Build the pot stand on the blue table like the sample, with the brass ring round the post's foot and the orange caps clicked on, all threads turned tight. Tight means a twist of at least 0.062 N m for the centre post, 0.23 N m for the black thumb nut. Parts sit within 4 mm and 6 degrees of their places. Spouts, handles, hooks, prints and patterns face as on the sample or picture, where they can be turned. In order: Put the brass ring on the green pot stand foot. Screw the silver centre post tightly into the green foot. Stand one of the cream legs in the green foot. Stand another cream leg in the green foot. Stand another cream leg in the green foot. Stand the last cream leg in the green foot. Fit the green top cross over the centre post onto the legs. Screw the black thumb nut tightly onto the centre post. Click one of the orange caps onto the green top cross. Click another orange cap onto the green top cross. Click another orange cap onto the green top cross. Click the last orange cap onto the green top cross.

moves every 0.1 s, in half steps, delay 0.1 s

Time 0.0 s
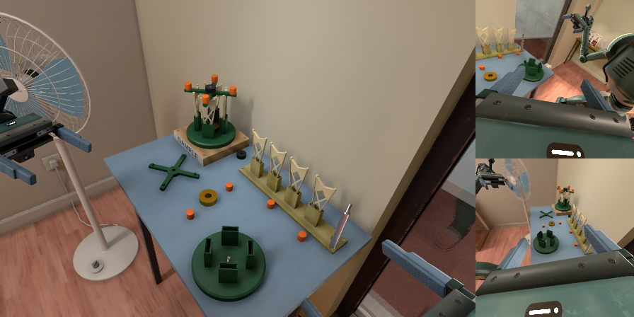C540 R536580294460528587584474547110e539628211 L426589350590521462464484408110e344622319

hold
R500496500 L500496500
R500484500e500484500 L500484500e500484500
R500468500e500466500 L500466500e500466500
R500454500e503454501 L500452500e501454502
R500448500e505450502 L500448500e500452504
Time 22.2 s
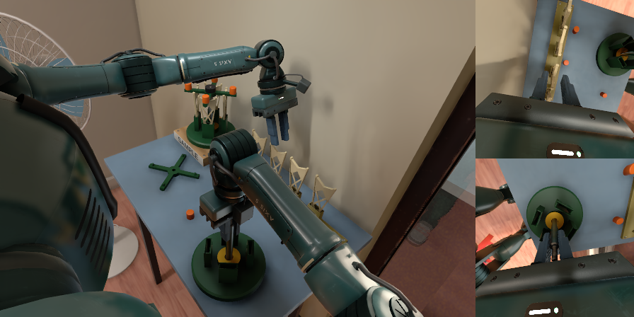C540 R502628341500600500594500534015e541584278 L532612404523593473422501437026e448569397

R501506501500616503500e500502497
R500506500501616501500e501498499
R501506501500614500500e501500499
R501506501499614501500
R500506500500614500500e499502499
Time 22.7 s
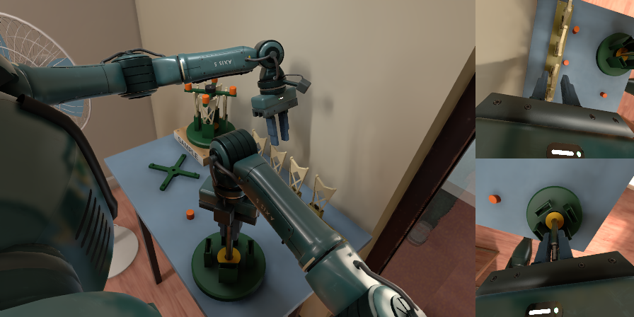C540 R501628341500600500584500445015e541585278 L532612404523593473422501437026e448569397

R501506501500614500500e501498499
R501506501499614501500e504496499
R501506501500614500500
R501506501500614500500
R501506501499614501500
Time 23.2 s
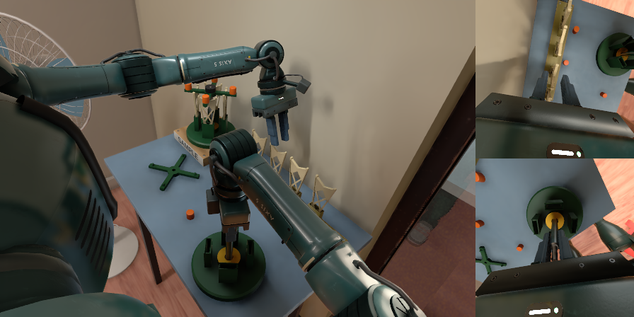C540 R501628341500600500497500400015e540586278 L532612404523593473422501437026e448569397

R501506501500608500500
R501506501501570501500
hold
hold
hold
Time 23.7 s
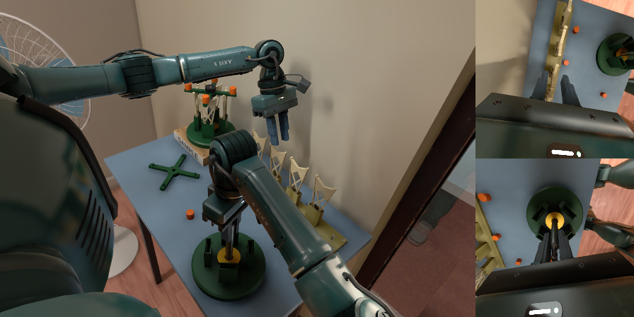C540 R501628341500600500440500420015e538590278 L532612404523593473422501437026e448569397

R501502501
R501500501500502500510
R501500501500502500507
hold
R500498500 L500500500
R500498500501492501500
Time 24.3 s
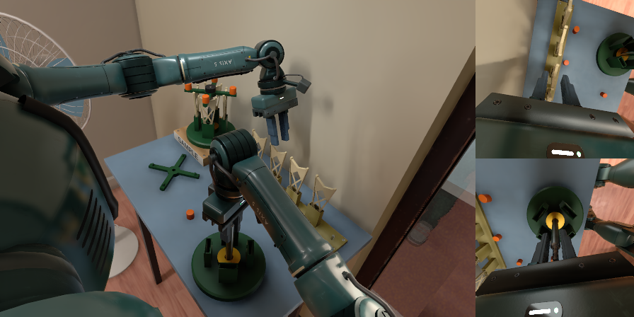C540 R502628341500600500439500421022e538590278 L532612404523593473422501437026e448569397

R500500500500454500500
R500500500500414500500
R499500499500394500500
R500500500500388500500
R500500500500388500500
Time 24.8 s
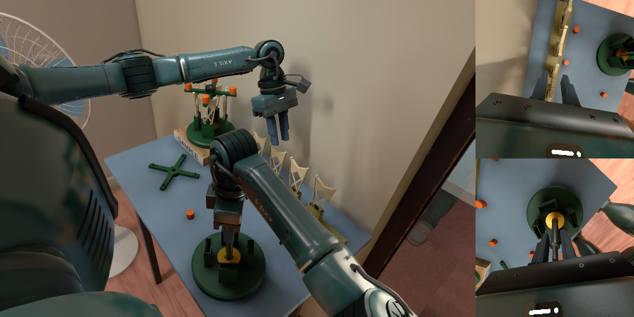C540 R501628341500600500507500400022e541584278 L532612404523593473422501437026e448569397

R500500500500388500500
R500500500501388501500
R500500500501390501500
R500500500500390500500
R499500499500388500500
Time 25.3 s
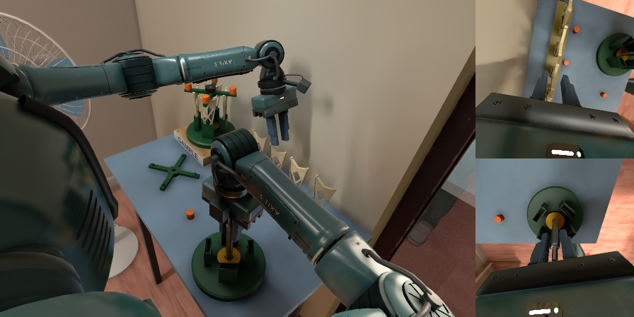C540 R502628341500600500588500453022e544577279 L532612404523593473422501437026e448569397

R500500500500388500500
R500500500500388500500
R500500500500390500500
R500500500501390501500
R500500500501388501500
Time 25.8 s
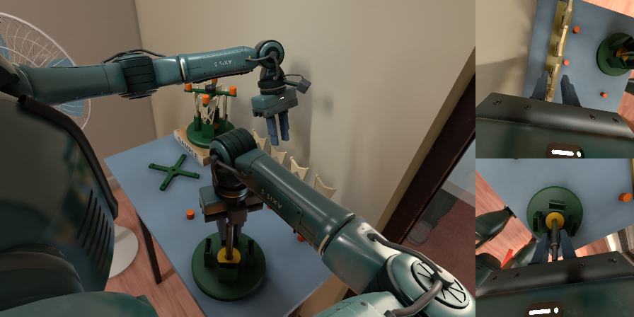C540 R501628341500600500587500550022e546571280 L532612404523593473422501437026e448569397

R500500500501388501500
R500500500500388500500
R500500500500390500500
R500500500500390500500
R500500500501388501500
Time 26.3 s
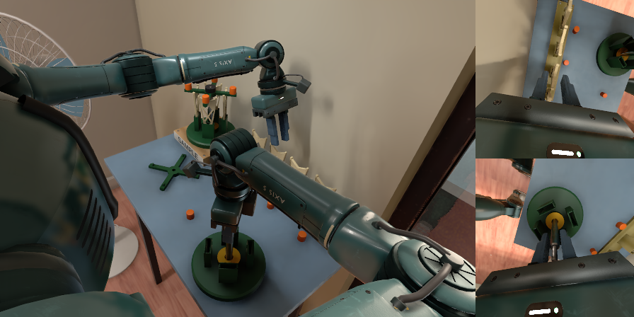C540 R502628341500600500503500600022e547566281 L532612404523593473422501437026e448569397

R500500500500388500500
R500500500500388500500
R500500500500388500500
R500500500501388501500
R500500500501390501500
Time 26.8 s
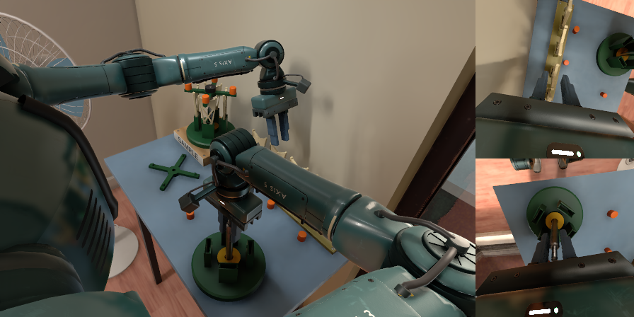C540 R502628341500600500416500555022e547562282 L532612404523593473422501437026e448569397

R500500500500396500500
R500500500500434500500
R500500500500474500500
hold
R500500500500500500490
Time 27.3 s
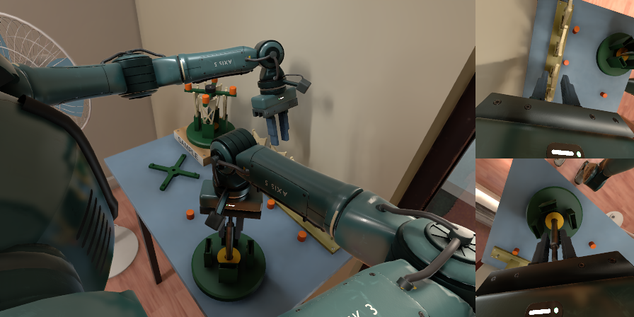C540 R502628341500600500400500508022e547560283 L532612404523593473422501437026e448569397

hold
hold
hold
R500500500500508500500
R500500500500548500496
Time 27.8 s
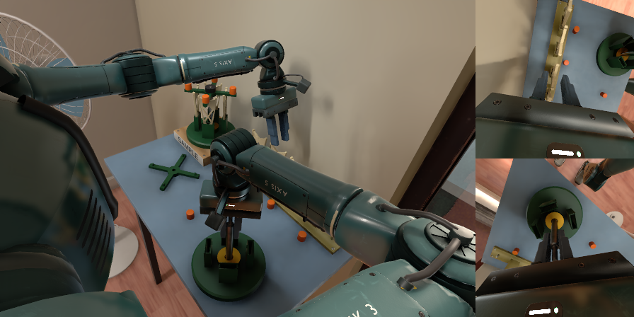C540 R502628341500600500401500510015e547560283 L532612404523593473422501437026e448569397

R500500500500588500500
R500500500500608500500
R500500500500614500500
R500500500500614500500
R500500500500614500500
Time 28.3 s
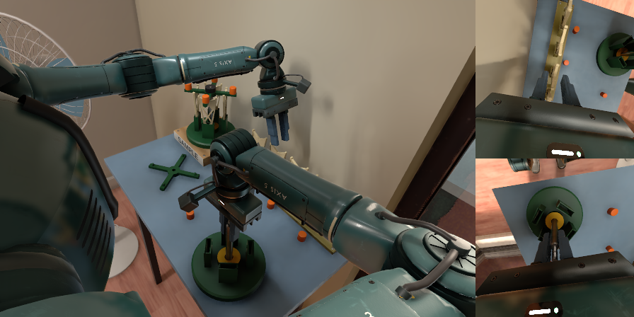C540 R502628341500600500448500586015e547564282 L532612404523593473422501437026e448569397

R500500500499614501500
R500500500499614501500
R500500500499614501500
R500500500499614501500
R500500500499614501500
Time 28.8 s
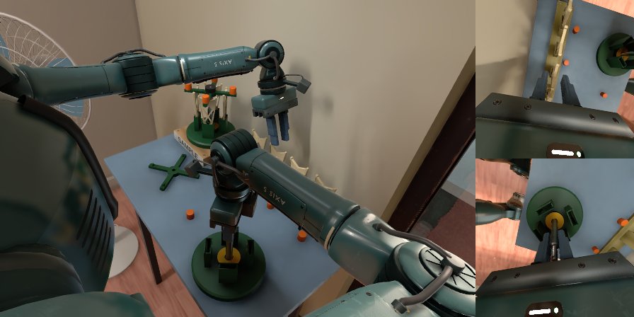C540 R502628341500600500548500588015e547568281 L532612404523593473422501437026e448569397

R500500500499614501500
R500500500499614501500
R500500500499614501500
R500500500499614501500
R500500500499614501500
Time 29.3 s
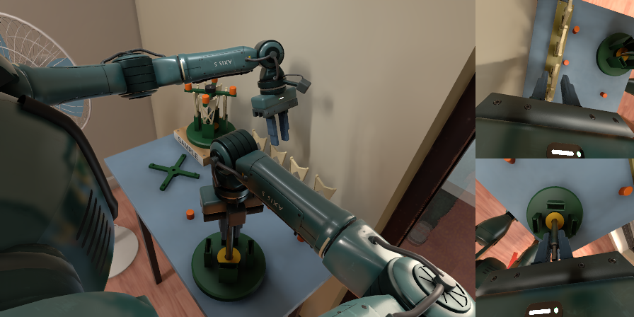C540 R502628341500600500600500504015e545574280 L532612404523593473422501437026e448569397

R500500500499614501500
R500500500499614501500
R500500500499614501500
R500500500499614501500
R500500500499614501500
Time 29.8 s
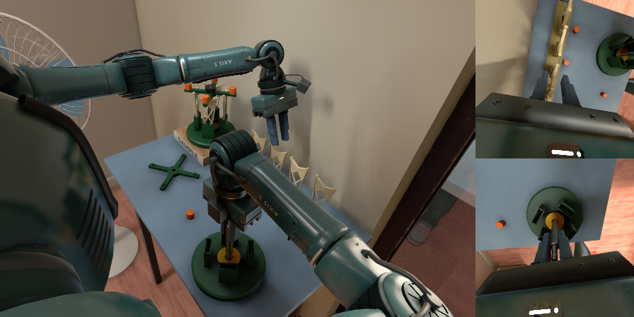C540 R502628341500600500545500411015e543580279 L532612404523593473422501437026e448569397

R501500501499614501500
R501500501499614501500
R501500501499614501500
R501500501499614501500
R500500500500606500500
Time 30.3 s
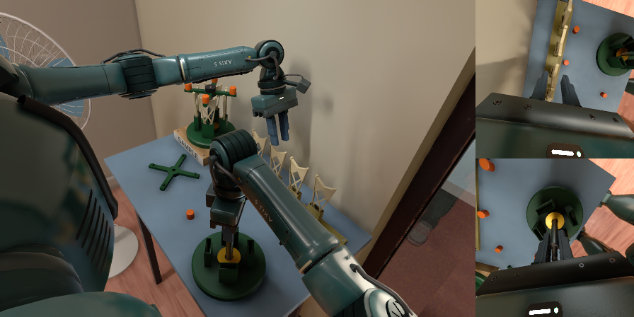C540 R502628341500600500455500411015e540587278 L532612404523593473422501437026e448569397

R500500500501568501500
hold
R500500500500504500500
hold
hold
R500500500500500500510
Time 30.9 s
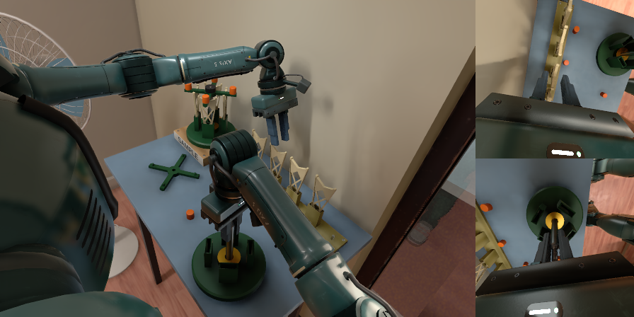C540 R502628341500600500430500429015e538590277 L532612404523593473422501437026e448569397

R500500500500500500507
hold
hold
R500500500500492500500
R500500500500454500500
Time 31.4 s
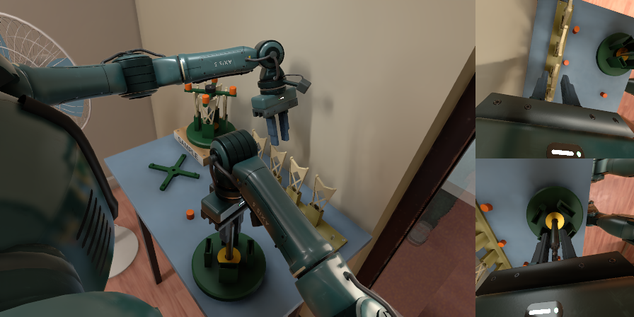C540 R502628341500600500431500427022e538590277 L532612404523593473422501437026e448569397

R500500500500414500500
R500500500500394500500
R500500500500390500500
R500500500501388501500
R500500500501388501500
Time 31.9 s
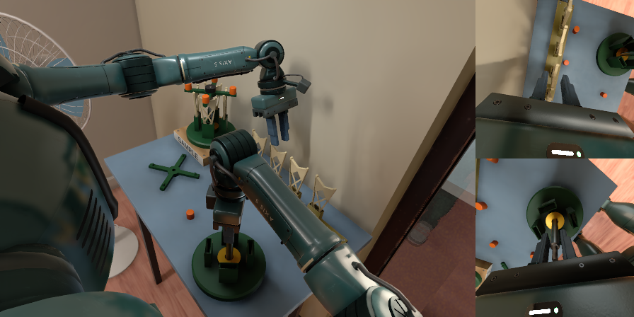C540 R502628341500600500505500400022e542583278 L532612404523593473422501437026e448569397

R500500500500388500500
R500498500500388500500
R500498500500390500500
R500500500500390500500
R500500500500388500500
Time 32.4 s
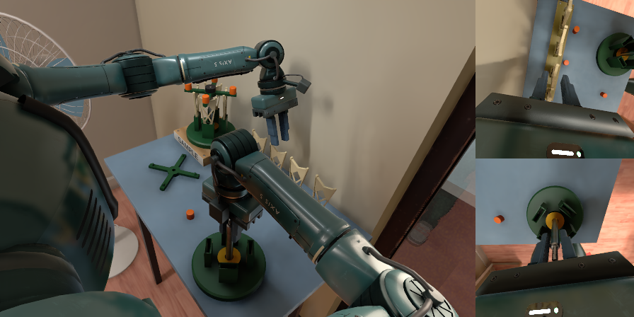C540 R502628341500600500587500451022e545576280 L532612404523593473422501437026e448569397

R500500500501388501500
R500500500501388501500
R500500500500388500500
R500500500500390500500
R500500500500390500500
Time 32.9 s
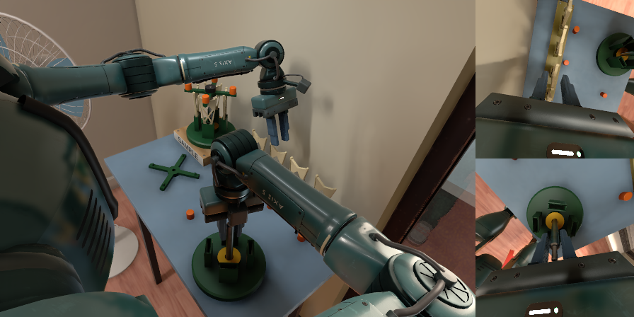C540 R502628341500600500587500549022e546570281 L532612404523593473422501437026e448569397

R500500500501388501500
R499500499501388501500
R500500500500388500500
R500500500500390500500
R500500500500390500500
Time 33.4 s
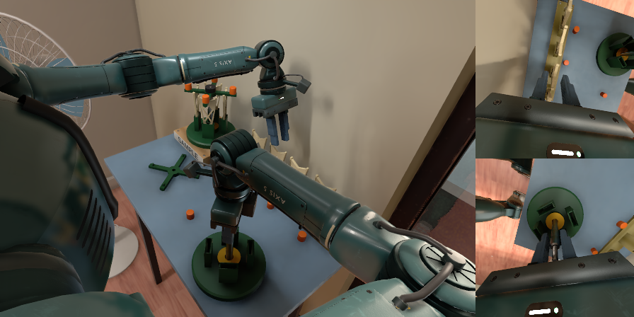C540 R502628341500600500505500600022e547565282 L532612404523593473422501437026e448569397

R500500500501388501500
R500500500501388501500
R500500500500388500500
R500500500500388500500
R500500500500396500500
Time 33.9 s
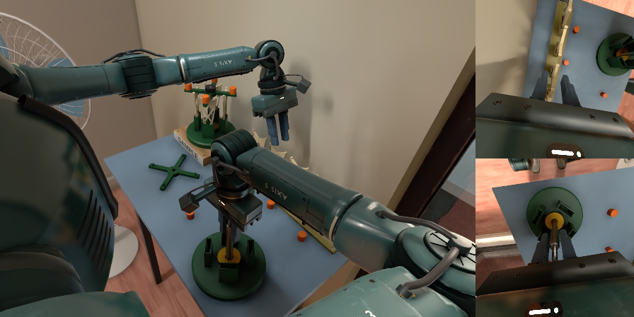C540 R502628341500600500417500556022e547561282 L532612404523593473422501437026e448569397

R500500500500434500500
hold
R500500500500496500500
R500500500500500500486
hold
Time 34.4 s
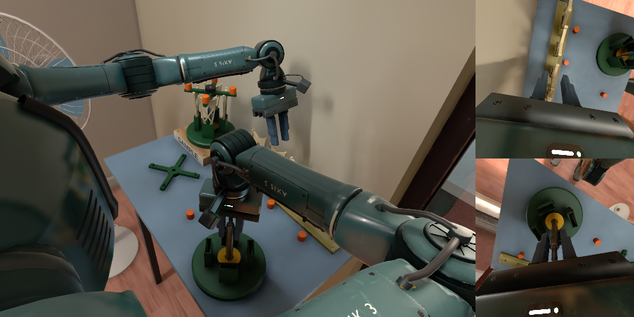C540 R502628341500600500402500520022e547560283 L532612404523593473422501437026e448569397

hold
hold
R499500501500508500500
R499500501500546500500
R499500501500586500500
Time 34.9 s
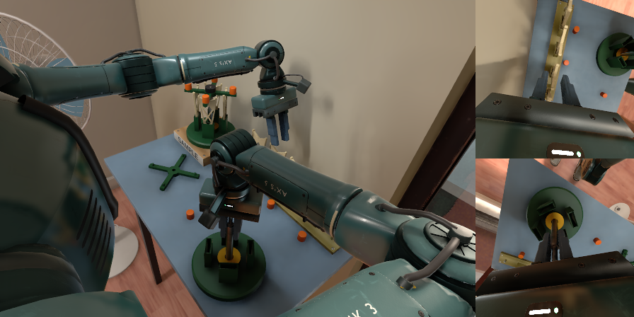C540 R502628341500600499403500526015e547561283 L532612404523593473422501437026e448569397

R500500500500606500500
R500502500500610500500
R500502500500612500500
R500502500500612500500
R500502500500610500500
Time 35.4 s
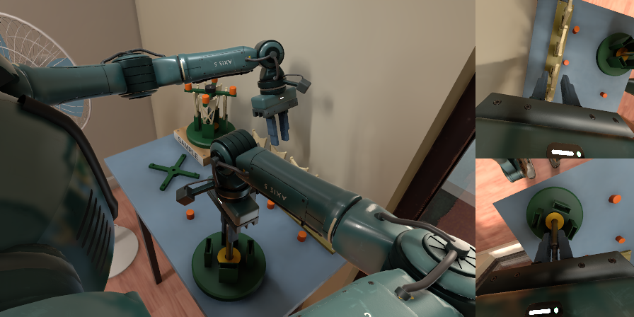C540 R502629341500600500467500594015e547565281 L532612404523593473422501437026e448569397

R500502500500610500500
R500504500499612501500
R500504500499612501500
R500504500499612501500
R500504500499612501500
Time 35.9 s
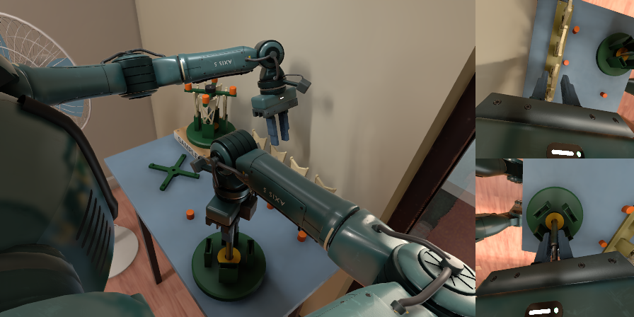C540 R502629341500600500562500578015e546569280 L532612404523593473422501437026e448569397

R500504500499610501500
R500504500499610501500
R500506500499612501500
R500506500499612501500
R499506499499610501500
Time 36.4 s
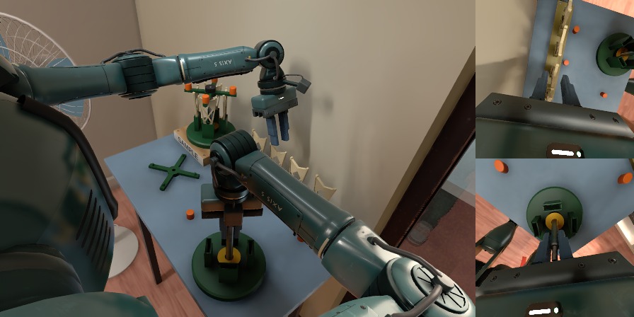C540 R502629341500600500599500488015e545575280 L532612404523593473422501437026e448569397

R499506499499610501500
R500506500499612501500
R500508500499612501500
R500508500500610503500
R499508501500610503500
